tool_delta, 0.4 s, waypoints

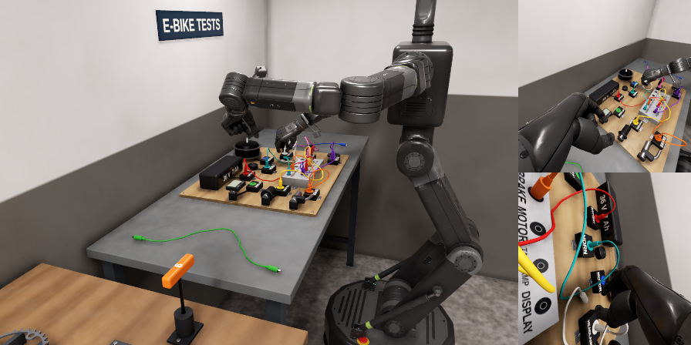R 95 528 1678, -15 87 47, -96 -1 -29, 10, tips 15 29 124, 15 65 125, 7 44 74, -10 40 66, -22 40 59. L -29 307 1153, 45 82 36, 62 0 -78, 11, tips 15 -29 125, 15 -66 126, 6 -43 74, -10 -40 66, -22 -39 59. Base. Camera 1421, -1 35 94, 100 2 0

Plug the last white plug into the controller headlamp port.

R521499542490478488499t501499501i500500500m500500500r500500499l500500500 L500500500500500500501t500501500i500500500m500500500r500500500l500500500 B500500500
